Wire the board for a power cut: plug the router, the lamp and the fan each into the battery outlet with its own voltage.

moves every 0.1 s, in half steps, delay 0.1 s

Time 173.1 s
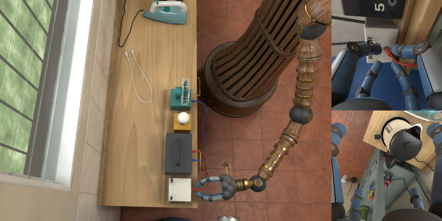C572 R518803588495600498405496530195t500390679i609500679m500609679r391500679e517737488 L541877273402519490504563577036t500528679i527500679m500472679r472500679e668847366

L502498501
hold
Lt500499500i499500500m500501500r501500500
L501500503499500504500t500494500i494500500m500506500r507500500
L499504504499500508500t500492500i495500500m500508500r508500500
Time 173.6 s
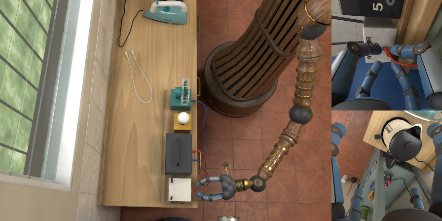C572 R518803588495600498405496530195t500390679i609500679m500609679r391500679e517737488 L541877273402519490504563577035t500527679i527500679m500473679r473500679e667848366

L497508503499502510500t500494497i490500496m500510496r510500496
L497508503498502514500t500498500i497500500m500503500r503500500
L499506504498500512500t500497501i496500501m500503501r503500501
L499502504500500506500
L502496501t500495497i493500496m500508496r508500496
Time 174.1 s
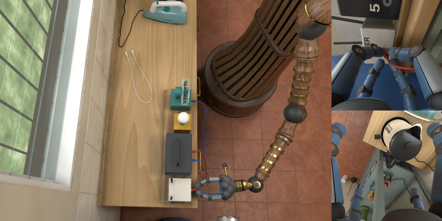C572 R518803588495600498405496530195t500390679i609500679m500609679r391500679e517737488 L540880273401509490499564577018t500519679i519500679m500481679r481500679e662850368

Lt500499500i499500500m500501500r501500500
hold
Li502500502r497500502
Lm500500501r500500501
Lt500495500i495500500m500505500r505500500
L501494503500502500500
L500494500500504500500t500497498i495500497m500505497r505500497
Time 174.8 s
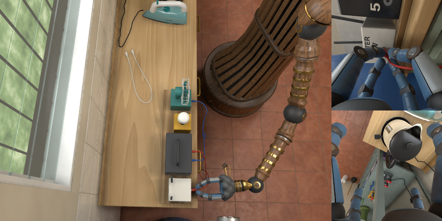C572 R518803588495600498405496530195t500390679i609500679m500609679r391500679e517737488 L540880273401509490498564577013t500516679i517500679m500484680r484500680e661850368

L499492497500504500500t500491495i487500493m500514493r514500493
L499494497498506499500t500498500i499500500m500501500r501500500
L499492497498506499500t500498499i497500499m500503499r504500498
L499494497500504500500t500492496i490500495m500510494r512500493
L497494501t500490494i486500492m500514491r516500491
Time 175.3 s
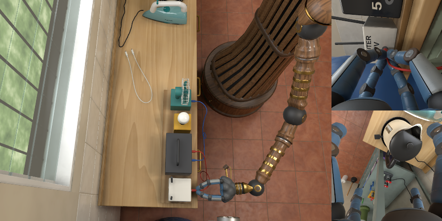C572 R518803588495600498405496530195t500390679i609500679m500609679r391500679e517737488 L540879272401509495502564576004t500512679i511500678m500489678r488500679e659847365

Lt500491495i488500493m500512493r513500492
Lt500493496i490500494m500510494r512501493
Li492500495m500509495r510501494
L497498503t500494497i492500496r510501495
L493498502m500508496r509501495
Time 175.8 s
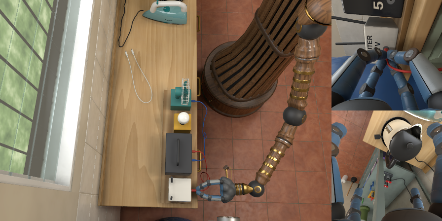C572 R518803588495600498405496530195t500390679i609500679m500609679r391500679e517737488 L540878272400509496502564577002t500511678i510500677m500490678r489499678e659846364

L489498503
L486498504t500495497i493500496
L484498503i494500497m500507496r508501496
L484498503m500506496e487490489
L486498504t500496498i495500497m500506497r507500496e490490491
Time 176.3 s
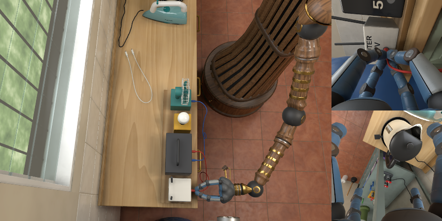C572 R518803588495600498405496530195t500390679i609500679m500609679r391500679e517737488 L538878271400509496502564577002t500512678i510500677m500490678r489500678e657846363

hold
Lt500495497i494500497r508500495
Lm500507496
Li493500497r509500495
Lt500494497i492500496m500508495r510500495
Lt500493496i491500495m500510494r511500494
L494498505
L501498504
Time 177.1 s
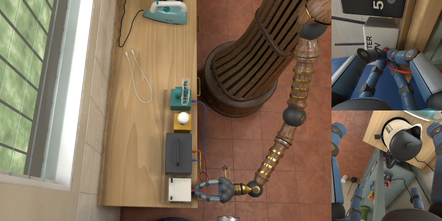C572 R518803588495600498405496530195t500390679i609500679m500609679r391500679e517737488 L538878271400509496502564577002t500512678i510500677m500490678r489499678e658845363

L503498503
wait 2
L499496504m500509495
L497496503t500499498i498500498m500502497r504501496
L497496503t500509500i509500501m500491500r492501500
L499494504t500513501i516500502m500484501r485501501
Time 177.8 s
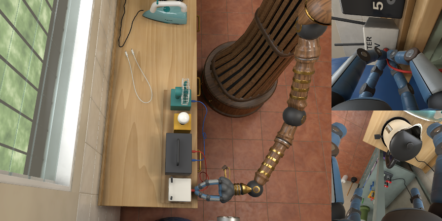C572 R518803588495600498405496530195t500390679i609500679m500609679r391500679e517737488 L538878272400509496503564577002t500512678i510500677m500490677r489499678e658846363

L501490503t500514502i517500503m500484503r484500502
L502486501t500508501i510500502m500490502r490500501
L502480501t500503500
L501474503
L502464501
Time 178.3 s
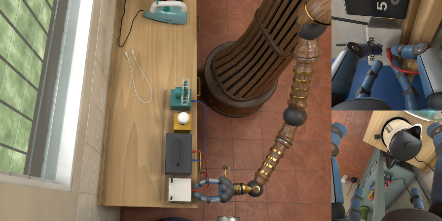C572 R518803588495600498405496530195t500390679i609500679m500609679r391500679e517737488 L538876272401509496502564577034t500527679i527500679m500474679r473500679e659845363

L502454501
L510446507499500497500e532490493
L520442515501500492500r501500500
L528440524503498484500
L530442531503496478500
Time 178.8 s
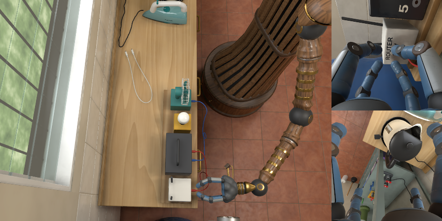C572 R518803588495600498405496530195t500390679i609500679m500609679r391500679e517737488 L540864272401512495504564577034t500527679i527500679m500473679r473500679e668844363

L533448536506496475500
L530456537508494473500e579442477
L530466537510494474500e572432470
L530470539514494475500
L529474541517492474500
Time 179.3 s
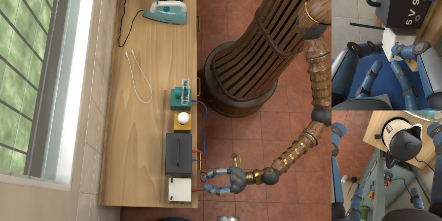C572 R518803589495600498405496530195t500390679i609500679m500609679r391500679e517737488 L548853281407535491513557581034t500527679i527500679m500473679r474500679e690832359

L527476540519490474500
L527478540520490475500
L529480541522488476500e527422473
L531480541524486476500e522424476
L529482541524486478500e515434480
